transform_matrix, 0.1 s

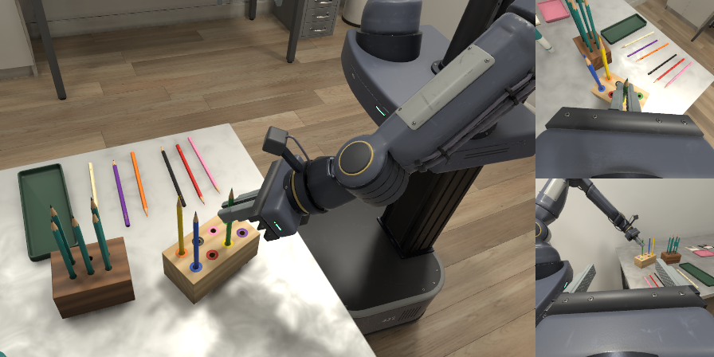R 437 -126 256, 8 99 -7, 100 -8 2, 110. L 585 308 140, 61 -43 -66, -58 -82 0, 6. Camera 711 698 628, -29 -64 -71, -94 31 11
right matrix: -0.014 0.997 0.081 0.437 0.072 -0.080 0.994 -0.126 0.997 0.020 -0.070 0.256; gripper: 0.110
left matrix: 0.542 -0.576 0.612 0.585 -0.379 -0.818 -0.433 0.308 0.750 0.003 -0.662 0.140; gripper: 0.006

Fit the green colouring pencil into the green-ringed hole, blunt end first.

right matrix: -0.015 0.997 0.081 0.437 0.072 -0.080 0.994 -0.126 0.997 0.021 -0.070 0.256
left matrix: 0.542 -0.575 0.613 0.585 -0.379 -0.818 -0.433 0.308 0.750 0.002 -0.661 0.154; gripper: 0.000
